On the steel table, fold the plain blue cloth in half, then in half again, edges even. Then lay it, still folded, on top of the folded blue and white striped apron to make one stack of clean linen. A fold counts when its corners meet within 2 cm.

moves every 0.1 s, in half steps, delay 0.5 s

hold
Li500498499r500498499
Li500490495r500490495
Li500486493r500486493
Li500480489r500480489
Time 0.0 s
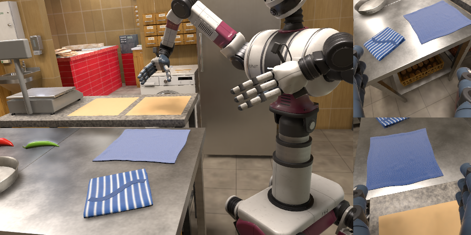C519 R466568590471558424406499535126t500425645i523574647m500574647r477574647e508486576 L542556432424551541558524578126t500576645i523426647m500426647r477426647e663525386

Li500485491r500485491
Li500487491r500487491
Li500491493r500491493
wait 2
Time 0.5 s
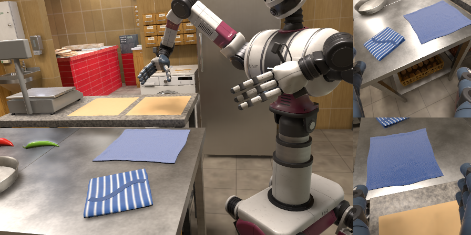C519 R466568590471558424406499535126t500425645i523574647m500574647r477574647e508486576 L542556432424551541558524578126t500576645i523415642m500426647r477415642e663525386

Ri500503499r500503499
Ri500511495r500511495
Ri500517491r500517491
Ri500521487r500521487
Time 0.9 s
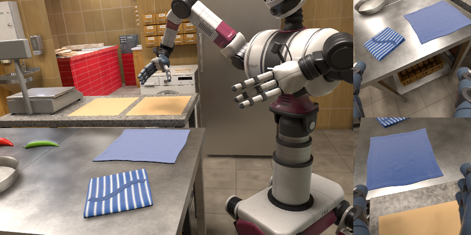C519 R466568590471558424406499535126t500425645i523574647m500574647r477574647e508486576 L542556432424551541558524578126t500576645i523399631m500426647r477399631e663525386

Ri500517489r500517489
Ri500511492r500511492
Ri500507494r500507494
hold
hold
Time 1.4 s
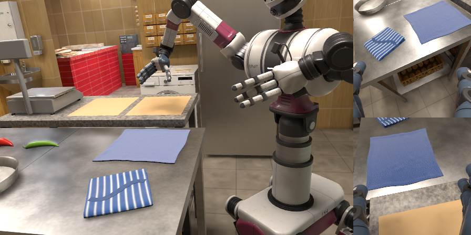C519 R466568590471558424406499535126t500425645i523583643m500574647r477583643e508486576 L542556432424551541558524578126t500576645i523398630m500426647r477398630e663525386

R500508500e490514490 L498508499e497514496
R498524499501500498500e471540473 L498524499501500498500e494540490
R496542498e458564464 L496544498e491564486
R495552497501500498500e454576464 L496556495501500498500e492576485
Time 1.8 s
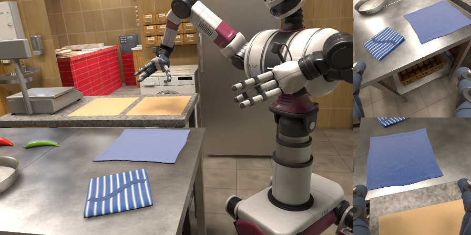C519 R466568590471558424406499535126t500424645i523600631m500574647r477600631e508486576 L542556432424551541558524578126t500576645i523398630m500426647r477398630e663525386

R496554498e454578468 L496556498e492578485
R500548500e457572475 L500548500e495574488
R504536502499500502500e464562478 L503534504e497568489
Re475544484 L505512503499500502500e501548494
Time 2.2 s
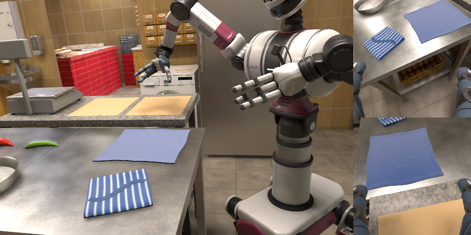C519 R466570590471558424406500535126t500424645i523602629m500574647r477602629e506489574 L542558432425551541558524578126t500576645i523398630m500426647r477398630e662528385

R504500502497500501500 L505498503
hold
hold
R498504499500500500500 L498506499500500500500
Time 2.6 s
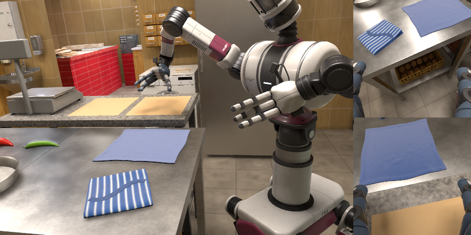C519 R465581589472559424406500535126t500424645i523602629m500574647r477602629e496505567 L541569431425552541559523578126t500576645i523398630m500426647r477398630e661544382

L496504498
R501502498t500505500m500495500 L497502501500502500500t500495500m500505500
R506504497502498501500t500512500m500488500 L490502506498504499500t500488500m500512500
R509508491504494500500m500489500e508488498 L475508512497508496500m500512500
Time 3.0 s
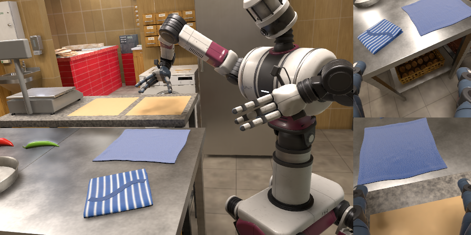C519 R466582590471558424406500535126t500424645i523602629m500574647r477602629e493510565 L542570432424551541558524578126t500576645i523398630m500426647r477398630e661550382

R516512483507492499500t500510499m500490499e518476496 L458514518495516493500t500490499m500511499
R524516477508490498500t500508499m500490499e525468495 L443518526494522490500t500492500m500511500
R532522470511488497500t500507500m500489500e523472483 L426524533491526486500t500493500m500512500
R536524467515486497500t500506500m500488500e514484466 L411526538490530485500t500494500m500512500
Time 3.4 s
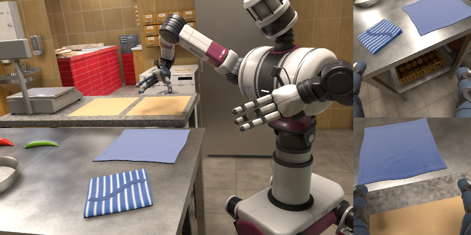C519 R466582590471557424406499535126t500426645i523602629m500572647r477602629e493510565 L542571432425551541559524577126t500574645i523398630m500427647r477398630e660550382

R540526465516484495500t500506500m500487500e506494455 L407530543489534483500t500494500m500512500
R540526463516484495500t500507500m500488500e503500452 L406530545489534483500t500493499m500512500
R540526463515484497500t500508500m500488500e503502447 L405534546488534484500t500492499m500512500
R538526464515484497500t500509500m500488500 L406538545488534484500t500491500m500512500
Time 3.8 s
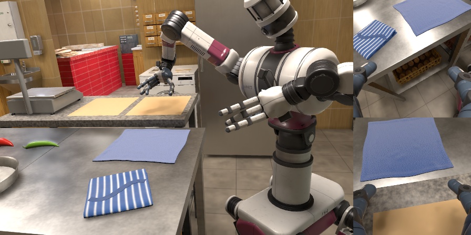C519 R470585587475561425405498531101t500439645i523602629m500558647r477602629e496506565 L534573436432556547567523570101t500561645i523398630m500443647r477398630e648540379

R538526464515484497500t500509500m500488500 L408544544490532485500t500491500m500512500e352532543
R540526465515484497500t500510500m500488500 L408548544490532485500t500490500m500512500e356552552
R540524465514484496500t500509500m500495500 L408554544490532485500t500491500m500505500e361566564
R537524465514484496500t500509500m500495500 L414554542490530485500t500490500m500505500e371558580
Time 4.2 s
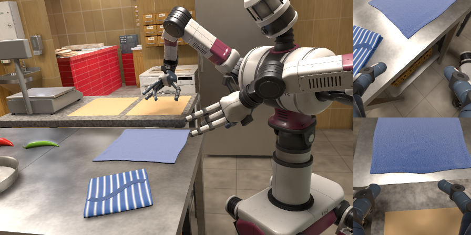C519 R479591578485570430402498519078t500446645i523602629m500541647r477602629e498504554 L514580446455569557586518548077t500553645i523398630m500459647r477398630e608531382

R530522470513486498500t500511500 L426550537491526488500t500488500e391550584
R525516475510490499500t500512500 L438540530491520491500t500488500e413546582
R518510483506492497500t500512500 L456530522492514493500t500492500e439536567
R513508489504494497500t500504499i500499501m500493499r500499501 L471520512495508497500t500494499i500501501m500511497r500501501
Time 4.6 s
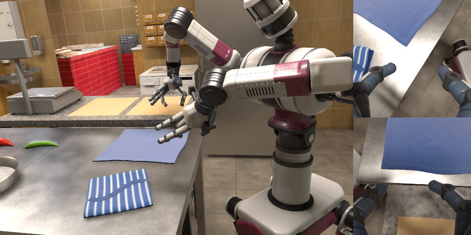C519 R487596571493577437400498508054t500456645i523602629m500528647r477602629e500505542 L495590455478577559597510523053t500544645i523398630m500473647r477398630e578540393

Rt500510497i500497503m500482494r500497503 L485510503496504498500t500496500i500500499m500500499r500500499
Rt500504499i500500501m500496499r500500501 L496504500t500493499i500501500m500507498r500501500
Rt500502500i500501499m500506501r500501499 L500500500499500502500t500497500i500498498m500495501r500498498
Rm500511503 Li500498498r500498498
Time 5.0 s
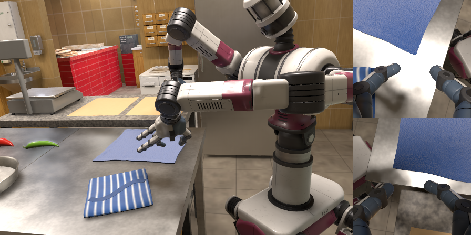C519 R493600565499582443400499500042t500466645i523602629m500525647r477602629e502506535 L482598462495581558600502506040t500533645i523398630m500476647r477398630e562548407

Li500498498r500498498
R501506494502500501500 L500504504i500496496r500496496
R501514485 L500514516498500499500i500496496r500496496
R504526471504500500500 L500528530496500500500i500496496r500496496
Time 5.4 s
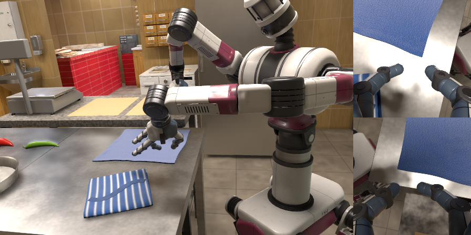C519 R494601564502583444400500497022t500475644i523601630m500515644r477601630e502507533 L478601464499583556600500502027t500526645i523401632m500481645r477401632e556551413

R504538459507502499500 L500538543493500501500
R505546453509502500500 L501544548491500500500
R504546454509500500500 L502546547491500500500
R504540463 L501542537
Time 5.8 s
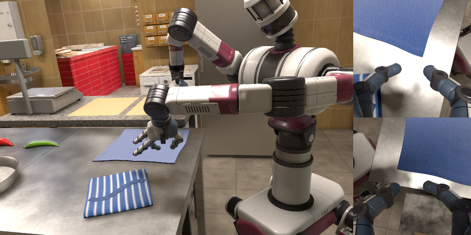C519 R494602564501583444400500497032t500474645i523602629m500524646r477602629e502507532 L478601464498583556600501502031t500525645i523402633m500477646r477402633e557551413

R502534476502500501500 L501536523i500496496r500494494
R500530487 L500530513i500494494
R500528491 L499526511r500496496
R501522494 L499524506r500496496
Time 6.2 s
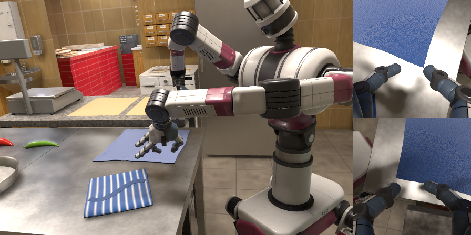C519 R495609556501585448400500498032t500474645i523602629m500524646r477602629e504511524 L478609472499585552600500502031t500525645i523402633m500477646r477402633e554553416

R500516496 L500518504i500496496
R499510497 L501510503r500496496
Rt500500501
Rm500499500 Lm500499501
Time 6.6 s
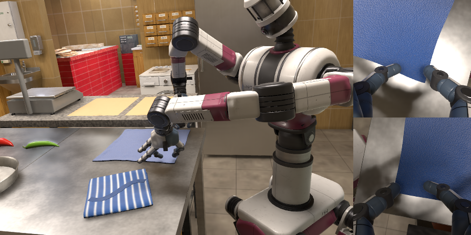C519 R496618550501587450400500497032t500474645i523602629m500524646r477602629e503516519 L478617478499586550600500502031t500525645i523402633m500477646r477401632e552557419

Rt500503500i500498502m500494499r500498502 Lt500501501
Rt500506498i500495504m500489497r500495504 Li500496496r500496496
Rt500508498i500494505m500487496r500494505 Lt500496501m500504501
R494508499t500513496i500494505m500482493r500494505 L496508500
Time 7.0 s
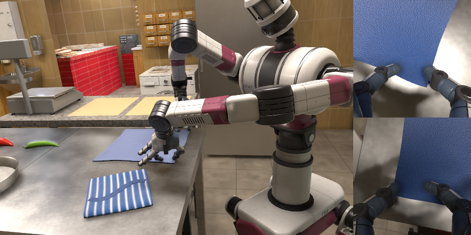C519 R496619550501587450400500497032t500475644i523602629m500524646r477602629e502517519 L479619479498586550600501502031t500525645i523401633m500476646r477402633e552558420

Rt500513497i500494505m500483494r500494505 L493508501t500495500m500505500
R491506500t500511497i500493505m500487495r500494505 L493508501t500495500m500506500
R492504498t500509498i500493504m500490497r500494505 L493508501t500494500m500506500
R492504498t500509498i500493504r500493505 L493506501m500505500
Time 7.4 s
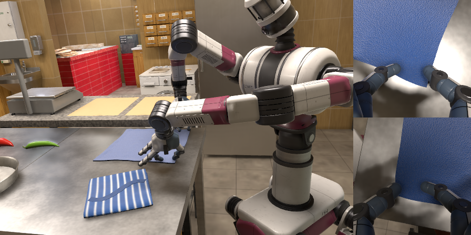C519 R496620549502587450400500497023t500477643i523600631m500518644r477600631e502517519 L479619479499586551600501502030t500525645i523402633m500476646r477402633e552558420

R491506500i500493504m500489496 L493506501t500495500m500505500
R491506500t500510497i500494504m500488496r500493505 L491506500t500495500m500505500
R491506500t500511496i500494503m500488495 L491506500t500495500m500505500
R491506500i500494503m500487494r500493504 L491506500t500495500m500505500
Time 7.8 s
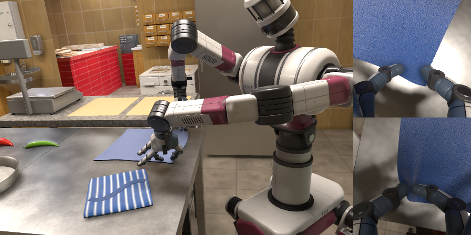C519 R495620549500587450400499498002t500486641i523592637m500506641r477597634e502517519 L478619479499586551600500502021t500521645i523402633m500482647r477402633e552558420

R491506500t500512496i500494503r500493504 L491506500t500495500m500505500
R492506498m500486494r500493504 Lt500495500m500505500
R492508498r500493504 L494506499t500495500m500505500
Rt500512495r500493504 L494506499t500499500m500506500
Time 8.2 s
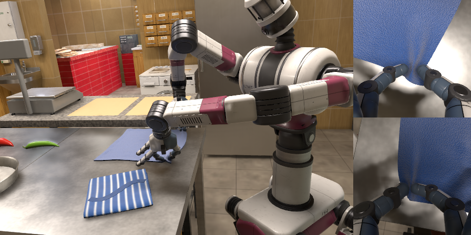C519 R494620549500587450400498498002t500487643i523584642m500506642r477594636e502517519 L476619479499586551600500502010t500515645i523402633m500488646r477402633e551559422

Rt500513495m500485493 Lm500507499
Rr500493504 Lt500492497i500496497m500509496r500496496
Lt500485494i500499499m500517491r500499499
R498508499m500484493 Lt500480491i500503502m500525486r500502502
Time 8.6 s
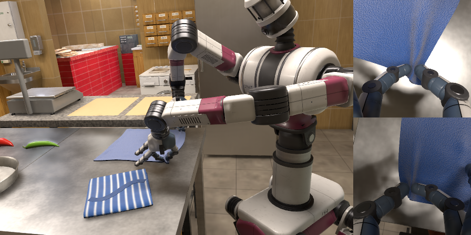C519 R492619549499587450400498498001t500487643i523578645m500506643r477592637e502517519 L475619479499586551600500502003t500512646i523402633m500492647r477402633e550559423

R501500498498500495500 L501500498t500480491i500506505m500525486r500504503
R504488497495500493500t500513494m500484492 L504486497499500502500i500506505r500505503
R512466495491500491500t500514494m500484492 L512464495502500505500i500507505r500505503
R520442493488500489500r500494503 L520440493503500506500r500507504e523458462
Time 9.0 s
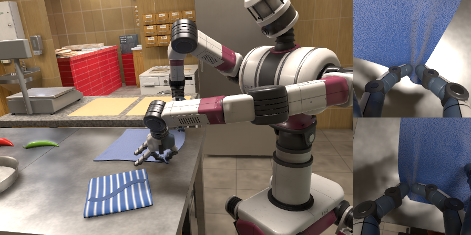C519 R492619549499587450400498498001t500487644i523577645m500506643r477591638e502517519 L475619479499586551600501502002t500513646i523401632m500493647r477402633e550559424

R526428494486502488500t500512495m500487494r500495503 L524428490505500507500i500504503r500507504e528454461
R526428494484502487500t500513494m500484492r500496503 L523426492505500507500i500505503r500507504
R524428493484500487500t500514494m500483492r500496502 L523426492505502507500r500507504
R524428493486500488500r500495502 L524426493505502507500i500502501r500506503
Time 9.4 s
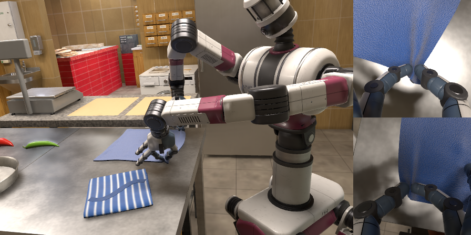C519 R493618549501586449400500498001t500487644i523577645m500506643r477587640e502516519 L475617478498586550600501502001t500512646i523406636m500493647r477408638e551558422

R523428492485500490500 L523428492505500507500i500502501r500505502
R522430493485500490500t500515493 L520428493505500507500i500503501
R511450497489500494500 L511450497501500510500r500502501
R496482500496500500500m500483491 L495480502497498514500i500503502
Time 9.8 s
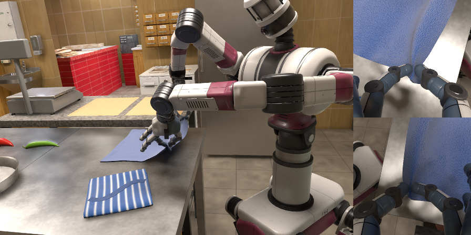C519 R498603547507580440400507499001t500487644i523577645m500506644r477582643e508508522 L480602477493585553600507502001t500512646i523412641m500493647r477416642e556550414

R475518505501500510500t500513494m500486493 L473520508492498519500i500504502
R456548510508500518500t500508497m500493497r500499501 L455550512486496522500e486500517
R445562514512500520500t500506498m500495499 L443564517483496523500i500501500e478502529
R442560514513500518500t500508497m500492497 L438560519486496522500i500501500e469510536
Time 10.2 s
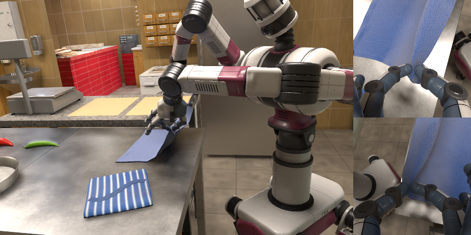C519 R503587546512573433401514498001t500487644i523577645m500506644r477578645e517498524 L484586475487582555599514502001t500512646i523417643m500493647r477422645e563541407

R449550514510500515500t500510496m500489496r500501500 L444550515489496517500i500502501e470518534
R460534510508500511500t500512495m500487494r500501500 L458536511493498510500i500502501
R476520507t500513494m500485492 L476518507496498507500
Rt500512495m500487494
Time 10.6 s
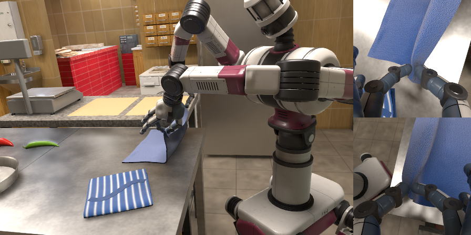C519 R496593547506576435400506498001t500487644i523577645m500506644r477577645e514500525 L478592477475584549596527503001t500511646i523421645m500493647r477422645e562541409

Rt500507498i500499500m500494498r500499500
hold
Rt500507497 L500502500
Rt500508497i500501500m500492497
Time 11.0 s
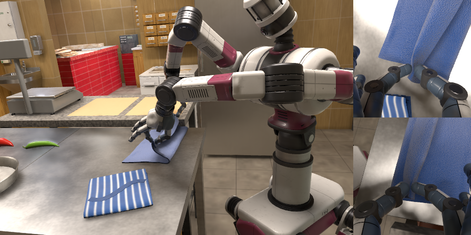C519 R487602550499580440400497497001t500488645i523577645m500506644r477578645e507506525 L467601480467584543593536502001t500511646i523422645m500493647r477422645e556544416

hold
L500502500
L500502500
hold
hold
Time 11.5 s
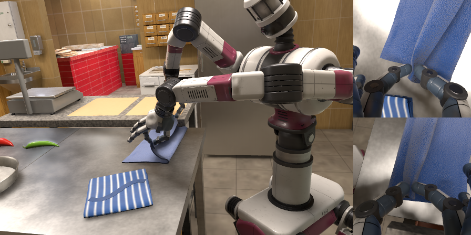C519 R486602550499580440400496498002t500488645i523576645m500507645r477577645e506507526 L467602480465584542593537503001t500511646i523422645m500493647r477422645e556544416

R484506505502498501500 L485508503499500511500
R465512511503498504500 L470514509498498521500
R449518514503498504500 L457522513497496530500
R441520516502498505500 L449522514498496538500
R439522517503496506500 L448524513499496540500m500526485
R440524515503496506500t500508496m500491496 L451526515498498538500
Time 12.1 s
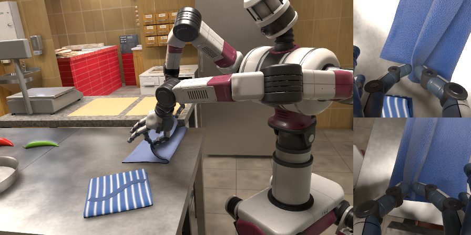C519 R486602550498580440400496498001t500488645i523578645m500507645r477577645e506507526 L467602480465584542593537503001t500511646i523422645m500493647r477422645e556545416

R452530513t500510496m500488495r500501500 L461530513498498524500
R467536510501500503500t500512495m500486494 L468530508500500513500
R479534505t500513494m500484492 L477528506
R485528503t500510495m500488494 L483522502t500482491m500525485
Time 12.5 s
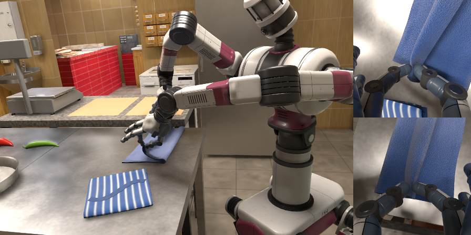C519 R477606552498581441400494496001t500488645i523578645m500507645r477577645e502510528 L458606482449576540584555504000t500511646i523422645m500493648r477422645e555546418

R490516501t500506497i500506497m500494497r500506497 L491512500t500489494i500494497m500517490r500494497
R496506500t500497499i500515491m500505500r500514492 L496502498500498500500t500501498i500486492m500501497r500485491
R499500497t500491500i500518489m500512502r500522486 Lt500510499i500477485m500489499r500481489
R497500496t500490500i500517489m500514502r500518487 L501498498t500512500m500487500r500484489
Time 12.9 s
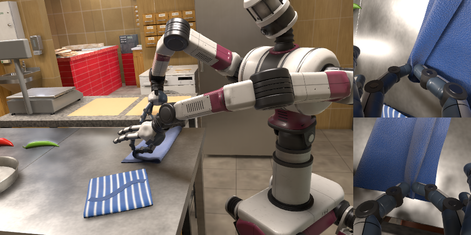C519 R467612555497581442401492494001t500488645i523578645m500507645r477578645e496516532 L449611485435566539572569504000t500511646i523422645m500493648r477422645e552550422

R496500498i500513490r500511491 L502498496t500512500i500488491m500487500r500488491
R495500497t500496500m500505500r500504496 Lt500506500m500494500
R491498500501500503500m500501500 L496498500500500504500t500502500m500499500r500496496
R485498499502500508500 L488496505498500508500t500499500r500496496
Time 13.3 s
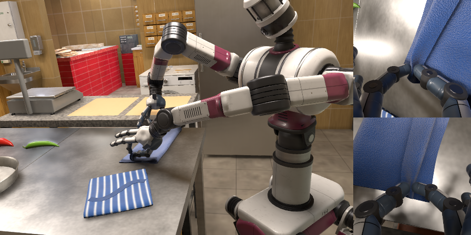C519 R464616556496582442401491494002t500488645i523583643m500507645r477584643e493519533 L447614485435565539572570504001t500511645i523417643m500492647r477417642e550553423

R477496501502500513500 L477496508496498512500t500498500m500504499r500498498e491484525
R470496500503502515500 L472496510497496514500t500493498i500503503m500510497r500499499e486484534
R467496503502502517500 L471494512496496516500t500500501i500501500m500500501r500497498e487490532
R468496501504500518500 L469494511496496516500t500501500i500500499m500497501
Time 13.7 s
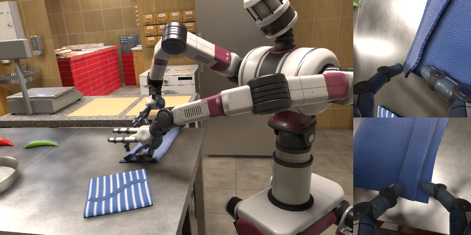C519 R463615555496582442401491494025t500478645i523601630m500520647r477598633e493519533 L447614485434565539571570504026t500523645i523397629m500479646r477400632e551552423

R465494502504500518500 L467492512497496519500i500498498r500496496
R465490502505502516500 L466492513498496517500
R471482503502502513500 L475488509498496512500t500501500
R481474506500500504500t500495500m500504500 L489480503498498504500t500505500m500495500
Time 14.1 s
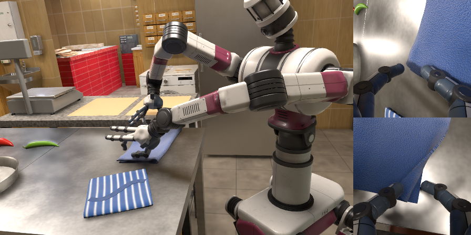C519 R458615555488582444402482494025t500478645i523602629m500520647r477598633e494518532 L443613486428560536565576504017t500519644i523398630m500485645r477402633e549550429

R501462507497500489500t500492500m500508500 L514468494501502489500t500508500m500492500e507458495
R516452509494500477500m500507500 L537458486505504478500e518446475
R522448505495498472500 L548456483508506473500e524460460
R521452507495498472500 L547460484508506473500
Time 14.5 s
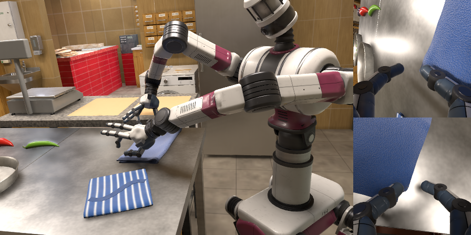C519 R452614555480582446404472494025t500478645i523602629m500520647r477598633e494517532 L437611488422552534557582503023t500521645i523397629m500480647r477398630e547553432

R515470506497498480500 L533474490504506480500
R507488504499500490500 L516488495
hold
R500498500
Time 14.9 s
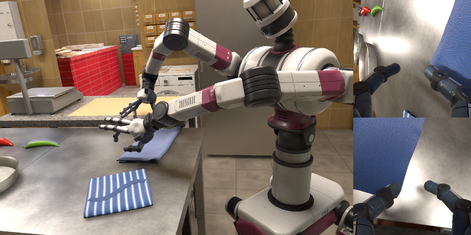C519 R452605557486582444402480495038t500472645i523602629m500527647r477598633e497513534 L440604487426558535563578504037t500528645i523397629m500473647r477398629e550546428

hold
hold
hold
hold
